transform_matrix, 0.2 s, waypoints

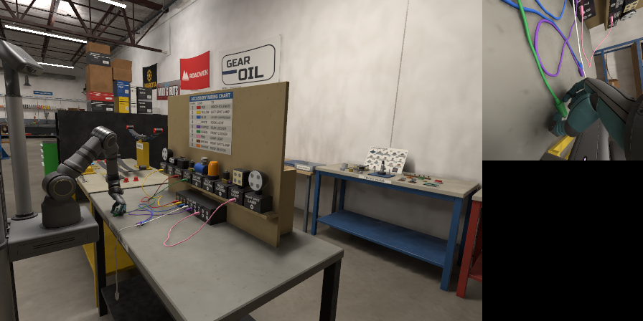R 295 119 883, -38 -16 -91, 38 -92 1, 15, tips 14 20 91, 14 59 91, 5 37 63. Base. Camera -27 -1240 1383, 64 76 -15, 77 -64 4
matrix: 0.845 0.380 -0.377 0.295 0.345 -0.925 -0.161 0.119 -0.410 0.006 -0.912 0.883; gripper: 0.015; thumb: 0.014 0.020 0.091; index: 0.014 0.059 0.091; middle: 0.005 0.037 0.063
base: 0.000 0.000 0.000

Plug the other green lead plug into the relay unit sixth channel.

matrix: 0.846 0.380 -0.375 0.294 0.345 -0.925 -0.159 0.118 -0.407 0.005 -0.913 0.879
